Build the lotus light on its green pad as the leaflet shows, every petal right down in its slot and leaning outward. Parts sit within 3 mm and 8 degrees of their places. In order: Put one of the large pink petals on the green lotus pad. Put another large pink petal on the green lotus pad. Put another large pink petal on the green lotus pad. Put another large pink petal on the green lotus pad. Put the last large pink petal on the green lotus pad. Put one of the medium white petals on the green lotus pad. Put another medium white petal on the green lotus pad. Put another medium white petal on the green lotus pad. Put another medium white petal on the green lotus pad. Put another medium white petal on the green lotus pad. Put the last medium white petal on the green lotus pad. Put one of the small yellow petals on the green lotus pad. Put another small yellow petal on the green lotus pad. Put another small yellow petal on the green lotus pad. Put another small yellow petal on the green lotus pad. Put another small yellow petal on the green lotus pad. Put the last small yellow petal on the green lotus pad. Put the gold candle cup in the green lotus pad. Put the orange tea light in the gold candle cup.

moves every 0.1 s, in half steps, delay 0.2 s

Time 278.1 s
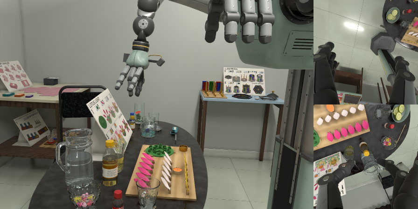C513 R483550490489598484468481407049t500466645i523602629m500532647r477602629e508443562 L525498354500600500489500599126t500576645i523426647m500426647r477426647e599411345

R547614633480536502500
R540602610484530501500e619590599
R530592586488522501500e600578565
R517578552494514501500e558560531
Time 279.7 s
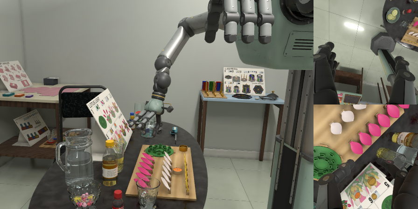C513 R496598528479594472438465430049t500466645i523602629m500532647r477602629e540482600 L525498354500600500489500599126t500576645i523426647m500426647r477426647e599411345

R502496498
hold
R502498500
hold
hold
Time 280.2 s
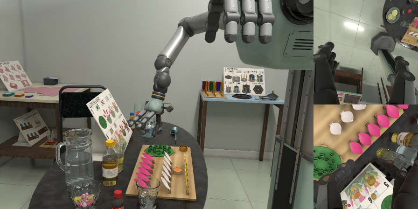C513 R496598528479594472438465430049t500466645i523602629m500532647r477602629e540482600 L525498354500600500489500599126t500576645i523426647m500426647r477426647e599411345

hold
R502500500
R502510500
R502522498
R501538496498502500500
R501552496
R499560496
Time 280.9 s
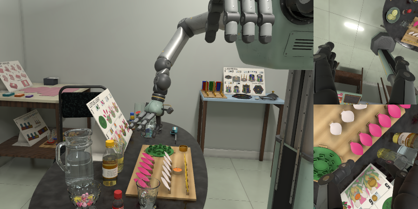C513 R496600528479594472438465430049t500466645i523602629m500532647r477602629e539484600 L525498354500600500489500599126t500576645i523426647m500426647r477426647e599411345

R500556498500500498500
R502542498
R502526500e498522492
R502514500e501516496
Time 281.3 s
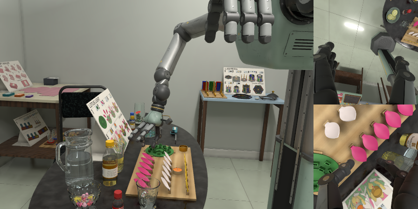C513 R496613527480593471437465430049t500466645i523602629m500532647r477602629e534490595 L525498354500600500489500599126t500576645i523426647m500426647r477426647e599411345

R502508502
R502502500
hold
hold
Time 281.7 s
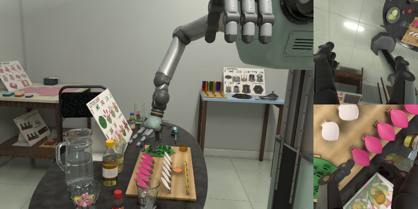C513 R496617526480593471437465431049t500466645i523602629m500532647r477602629e534493594 L525498354500600500489500599126t500576645i523426647m500426647r477426647e599411345

R502512502
R500524502
R500528502
R502522500
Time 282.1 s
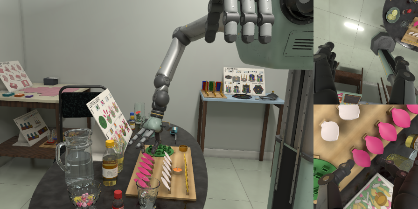C513 R496619527480594471437465430049t500466645i523602629m500532647r477602629e534494594 L525498354500600500489500599126t500576645i523426647m500426647r477426647e599411345

R502516500
R502508500
R502504500
hold
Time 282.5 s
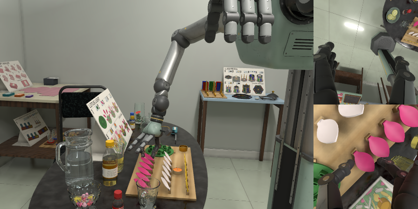C513 R496624527480594471437465431049t500466645i523602629m500532647r477602629e532497592 L525498354500600500489500599126t500576645i523426647m500426647r477426647e599411345

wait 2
R502496502t500503500m500497500
Rt500505500m500495500
R500498502
Rt500505500m500495500
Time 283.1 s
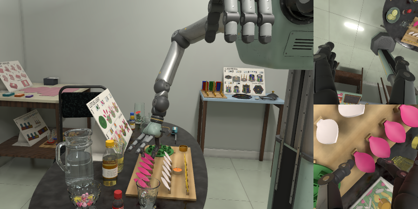C513 R496624527480593471437465431049t500466645i523602629m500532647r477602629e532497592 L525498354500600500489500599126t500576645i523426647m500426647r477426647e599411345

Rt500505500m500495500
Rt500501500m500495500
Rt500503499i500499501m500496499r500499501
Ri500496504r500496503
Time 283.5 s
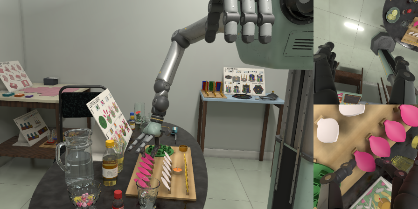C513 R496624527480593471437465431039t500470645i523602629m500527647r477602629e532497592 L525498354500600500489500599126t500576645i523426647m500426647r477426647e599411345

Rt500504499i500495504m500495499r500495504
R502496500i500496503r500495504
R502492500r500495504
R502486500
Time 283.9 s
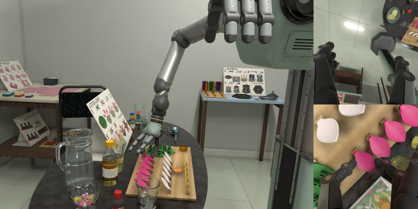C513 R496624527480594471437465430038t500471645i523598634m500526647r477598633e532497592 L525498354500600500489500599126t500576645i523426647m500426647r477426647e599411345

R502482502
R500480502
R502480502
R504476509500508498500
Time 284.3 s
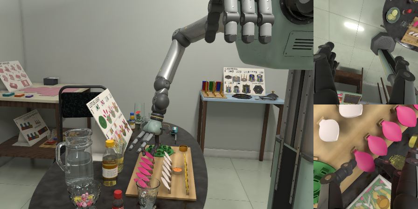C513 R496621527480593471437465431037t500471645i523593637m500526647r477594636e533496593 L525498354500600500489500599126t500576645i523426647m500426647r477426647e599411345

R509474523501518496500
R516478546505536493500i500504497r500499501
R524486564506556491500e530478524
R530492582506572491500
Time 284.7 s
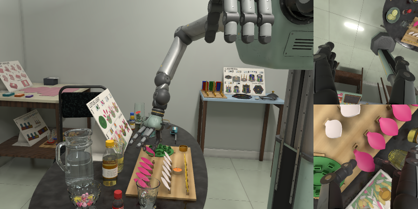C513 R497616531479594474430467437037t500471645i523593637m500525647r477594636e536493596 L525498354500600500489500599126t500576645i523426647m500426647r477426647e599411345

R532496591507580494500
R533500597507584496500r500501499
R531500598506586501500
R532498595505586505500
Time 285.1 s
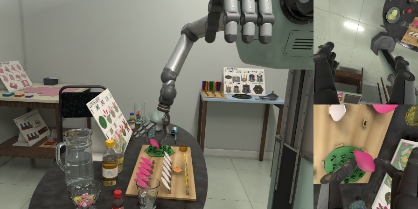C513 R503615549475597492405474482037t500471645i523596635m500525647r477593637e545489601 L525498354500600500489500599126t500576645i523426647m500426647r477426647e599411345

R532498591504582509500r500499500
R528500582504572511500
R525504568504560511500
R515508544502538508500
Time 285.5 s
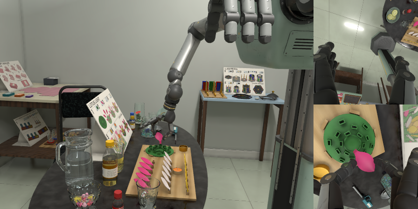C513 R509615571473595512414470541037t500471645i523596635m500525647r477593636e554487606 L525498355500600500489500599126t500576645i523426647m500426647r477426647e599411345

R509510523501522506500
R504510509e489504496
R502508502
R500504500
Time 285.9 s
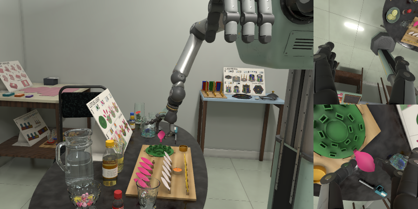C513 R512617579472594521429465561037t500471645i523596635m500525647r477593636e557487606 L525498355500600500489500599126t500576645i523426647m500426647r477426647e599411345

hold
hold
hold
R502500500502502502500
R502502500507502503500
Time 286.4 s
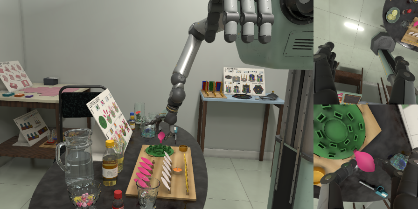C513 R512618580472594521429465561036t500471645i523596635m500525647r477593636e555487606 L525498355500600500489500599126t500576645i523426647m500426647r477426647e599411345

R500504498505502503500
R500504498
R502504500
R504504501
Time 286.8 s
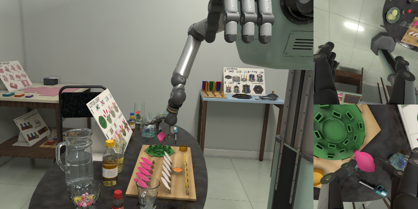C513 R512619580471593524430462561036t500471645i523596635m500525647r477593636e554488605 L525498355500600500489500599126t500576645i523426647m500426647r477426647e599411345

R504504501
R502504500
hold
hold
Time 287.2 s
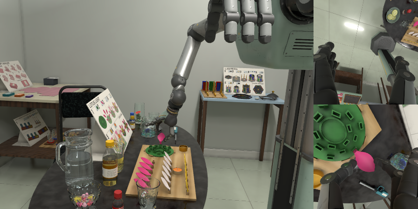C513 R512620580471593524431462561036t500471645i523596635m500525647r477593636e553489605 L525498355500600500489500599126t500576645i523426647m500426647r477426647e599411345

hold
R502504498
R502510498
R502510498
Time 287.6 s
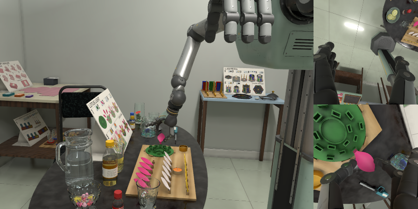C513 R512620580471593524431462561036t500471645i523596635m500525647r477593636e553489605 L525498355500600500489500599126t500576645i523426647m500426647r477426647e599411345

R500508500
hold
hold
hold
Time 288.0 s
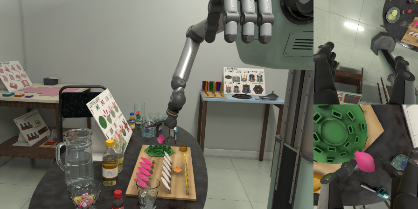C513 R512623579471593524431462561036t500471645i523596635m500525647r477593636e552491604 L525498355500600500489500599126t500576645i523426647m500426647r477426647e599411345

Rt500501500m500498500
Rt500499500i500501500m500499500
R502500500m500501500
Rt500499500
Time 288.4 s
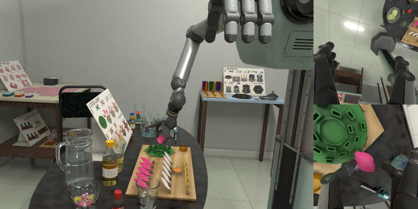C513 R512623579471593524431462561036t500471645i523596635m500525647r477593636e552491604 L525498355500600500489500599126t500576645i523426647m500426647r477426647e599411345

Rt500499500i500500501m500501500
Rt500498500i500498502m500502500
Rt500495500i500499501m500505500r500501500
Rt500495500i500503497m500505500r500505497
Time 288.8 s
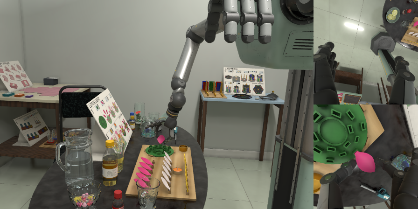C513 R512623579471593524431462561039t500470645i523596634m500527647r477593636e552491604 L525498355500600500489500599126t500576645i523426647m500426647r477426647e599411345

R502498500i500505495r500507495
Rt500498500i500504497r500507495
Rr500505496
Ri500504497r500503497
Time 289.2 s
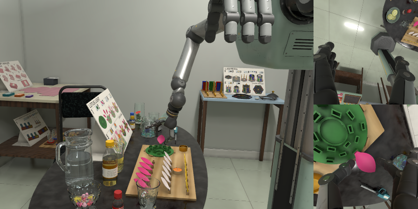C513 R512623579471593524431462561047t500466645i523595635m500531647r477597634e552491604 L525498355500600500489500599126t500576645i523426647m500426647r477426647e599411345

Ri500504496r500502498
Ri500504496
R502494500
R502486500i500503497
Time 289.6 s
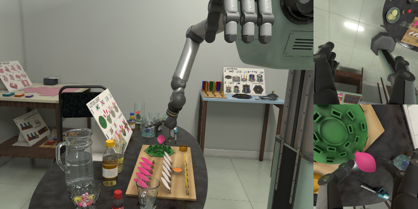C513 R512623579471593524431462561049t500466645i523599633m500532647r477600631e552491604 L525498355500600500489500599126t500576645i523426647m500426647r477426647e599411345

R501476494500496500500
R499466486500490498500
R493464465501476496500
R485470438503458493500
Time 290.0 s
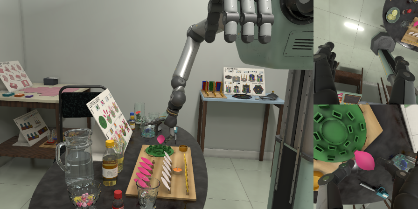C513 R512620579470593524430462560049t500466645i523602629m500532647r477600632e553489605 L525498355500600500489500599126t500576645i523426647m500426647r477426647e599411345

R477480411502440491500
R471490392502426491500e453510479
R470498380505418493500e440520470
R468498376505416497500e437522464
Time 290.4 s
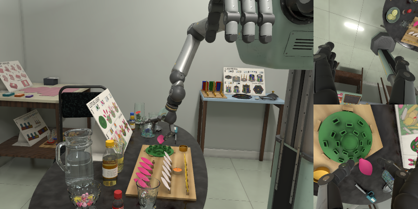C513 R508614566469594515413465536049t500466645i523602629m500532647r477600632e552488605 L525498355500600500489500599126t500576645i523426647m500426647r477426647e599411345

R469498374504414499500
R468498376503416503500
R472500385504422507500
R478500405504434507500e448516456
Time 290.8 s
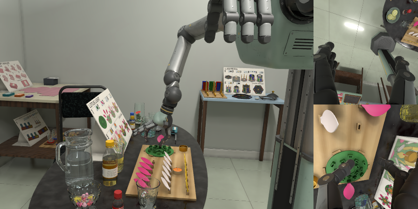C513 R501614539467595498408468476049t500466645i523602629m500532647r477600632e539492597 L525498354500600500489500599126t500576645i523426647m500426647r477426647e599411345

R483504430504452507500e458510464
R491510459501470506500e474510475
R496512480500484502500
R501510494
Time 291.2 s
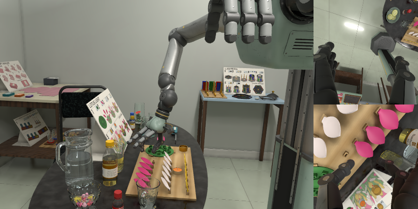C513 R496615517467593484433465435049t500466645i523602629m500532647r477600632e528496588 L525498354500600500489500599126t500576645i523426647m500426647r477426647e599411345

R502506502
hold
hold
hold
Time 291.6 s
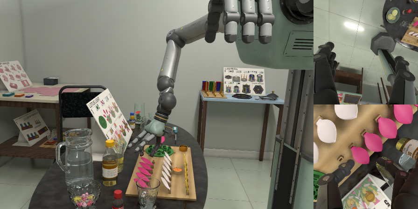C513 R495617515467593482438465430049t500466645i523602629m500532647r477600632e526498586 L525498354500600500489500599126t500576645i523426647m500426647r477426647e599411345

R502514500
R502528500
R504530499
R502522502
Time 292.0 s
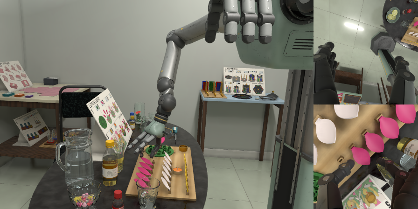C513 R495619515468593482438465430049t500466645i523602629m500532647r477600632e526498586 L525498354500600500489500599126t500576645i523426647m500426647r477426647e599411345

R502514502
R502510502
hold
hold
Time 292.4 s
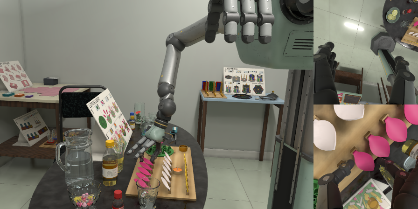C513 R495624515468593482438465430049t500466645i523602629m500532647r477600632e525502584 L525498354500600500489500599126t500576645i523426647m500426647r477426647e599411345

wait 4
R500500502
hold
hold
hold
Rt500503500m500496499
R502496500t500505500m500494499
Rm500495500
R502498502t500505500m500496500
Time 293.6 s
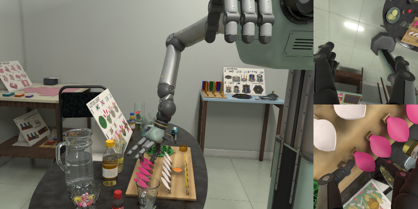C513 R495624515467593482438465430046t500467645i523602629m500531647r477600632e525502584 L525498354500600500489500599126t500576645i523426647m500426647r477426647e599411345

Rt500505500m500496500
Rt500501500m500498500
Rt500501500i500498502m500495499r500501499
Rt500502500i500497503m500494499r500499500
Ri500496503r500499501
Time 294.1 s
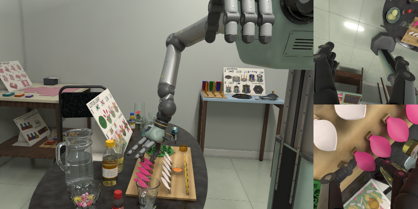C513 R495624515467593482438465430039t500471645i523602629m500527647r477600632e525502584 L525498354500600500489500599126t500576645i523426647m500426647r477426647e599411345

Rt500503499i500495504r500499500
Ri500495504m500496499r500501499
hold
Ri500496503r500496502
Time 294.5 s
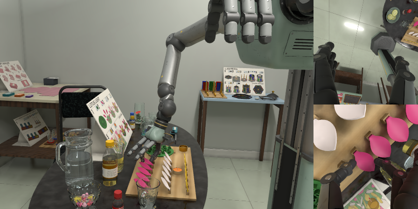C513 R495624515467593482438465430038t500470645i523598633m500526647r477597634e525502584 L525498354500600500489500599126t500576645i523426647m500426647r477426647e599411345

hold
hold
R500496500
R500492500
R502486500
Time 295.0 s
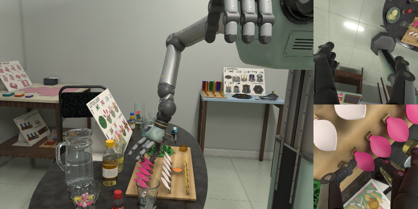C513 R495624515467593482438465430037t500471645i523594636m500526646r477593636e525502584 L525498354500600500489500599126t500576645i523426647m500426647r477426647e599411345

R502482500
R502480502
R501478504500502500500
R501472514500504500500e505478513
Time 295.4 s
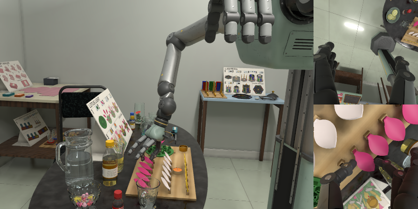C513 R495622515467593482438465430037t500471645i523594636m500526646r477593636e526501585 L525498354500600500489500599126t500576645i523426647m500426647r477426647e599411345

R500462531500508500500
R500456557500516500500
R500456588502524500500
R500468615502530500500
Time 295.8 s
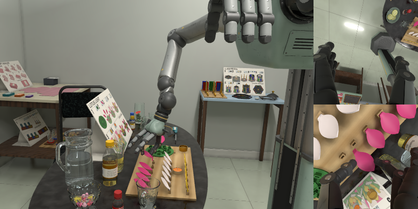C513 R495616518467593483436465432037t500471645i523594636m500526646r477593636e528496588 L525498354500600500489500599126t500576645i523426647m500426647r477426647e599411345

R499484629500532500500e568464549
R498498635500534502500e564468542
R497506629500534502500e555480529
R498520615500532502500e534488517
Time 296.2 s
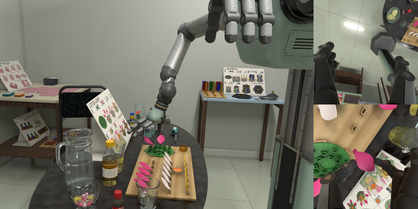C513 R494609542464593491422465447037t500471645i523594636m500525646r477593636e542488600 L525498354500600500489500599126t500576645i523426647m500426647r477426647e599411345

R500532594500526502500e515504505
R499534564500516502500e506512501
R502528536500508502500e502516498
R501516514500504502500
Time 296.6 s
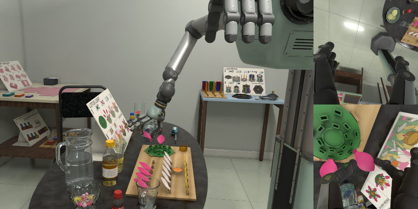C513 R493613567462593500413464466037t500471645i523594636m500525646r477593636e551485605 L525498355500600500489500599126t500576645i523426647m500426647r477426647e599411345

R502508502
hold
R502500500
hold
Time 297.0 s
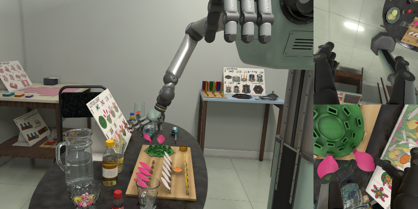C513 R493618572462592501412464470037t500471645i523594636m500525646r477593636e551487604 L525498355500600500489500599126t500576645i523426647m500426647r477426647e599411345

hold
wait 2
R502498498
hold
hold
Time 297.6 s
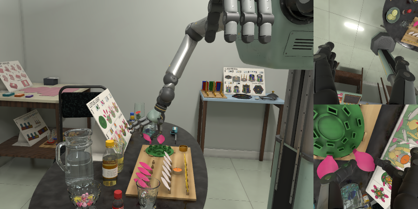C513 R493618572462592501412464470037t500471645i523594636m500525646r477593636e550488604 L525498355500600500489500599126t500576645i523426647m500426647r477426647e599411345

hold
R503502497499500504500
R503504497497500507500
R504504499499500506500
R502504502
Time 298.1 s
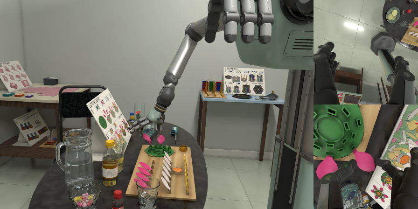C513 R493618572461592501412463470037t500471645i523594636m500525646r477593636e551488604 L525498355500600500489500599126t500576645i523426647m500426647r477426647e599411345

R502504500
R502504500
R502504500
R504504499
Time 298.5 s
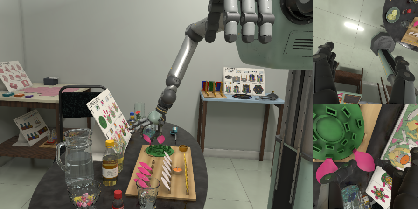C513 R493620572458591501413460470037t500471645i523594636m500525646r477593636e551489604 L525498355500600500489500599126t500576645i523426647m500426647r477426647e599411345

R504502499
R502500500
hold
hold
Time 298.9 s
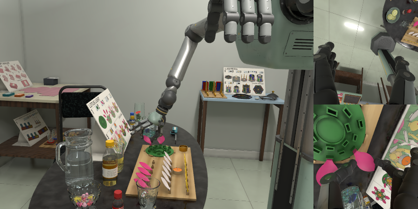C513 R494621572458591501413460470037t500471645i523594636m500525646r477593636e550489604 L525498355500600500489500599126t500576645i523426647m500426647r477426647e599411345

R502504498
R502508498
R502508498
R502508500
hold
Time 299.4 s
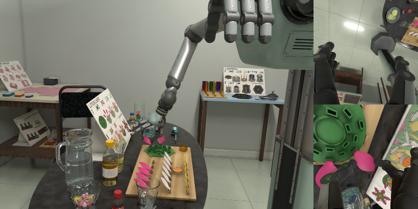C513 R494622571458591501413460470037t500471645i523594636m500525646r477593636e549490603 L525498355500600500489500599126t500576645i523426647m500426647r477426647e599411345

hold
hold
Rt500501500m500498500
Rt500499500m500499500
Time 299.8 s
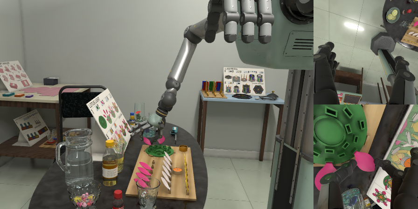C513 R494623571458591501413460470037t500471644i523594636m500525646r477593636e549491603 L525498355500600500489500599126t500576645i523426647m500426647r477426647e599411345

Rm500501500
hold
Rt500498500m500501500
Rm500502500
